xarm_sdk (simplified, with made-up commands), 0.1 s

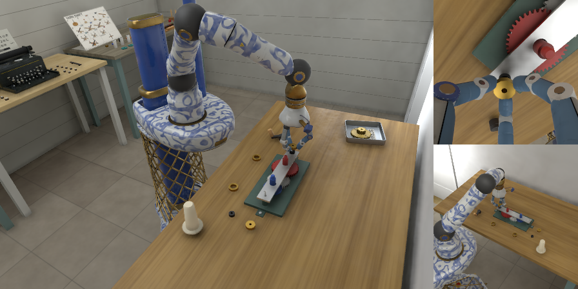R 499 132 917, 0 0 -100, -81 -59 0, 21, tips 0 -20 145, 16 9 145, -14 8 145. Base. Camera 1027 -524 1504, -68 46 -57, 60 79 -8
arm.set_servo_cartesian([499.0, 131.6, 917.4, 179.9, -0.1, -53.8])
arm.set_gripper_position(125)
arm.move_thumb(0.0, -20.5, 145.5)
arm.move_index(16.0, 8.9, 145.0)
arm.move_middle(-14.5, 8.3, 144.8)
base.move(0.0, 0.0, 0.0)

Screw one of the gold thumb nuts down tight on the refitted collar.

arm.set_servo_cartesian([499.1, 131.7, 913.2, 179.9, -0.1, -54.8])
arm.set_gripper_position(38)
arm.move_thumb(0.0, -7.7, 139.5)
arm.move_index(1.6, 0.3, 137.0)
arm.move_middle(0.1, -1.4, 136.0)
base.move(-0.1, 0.1, 0.0)
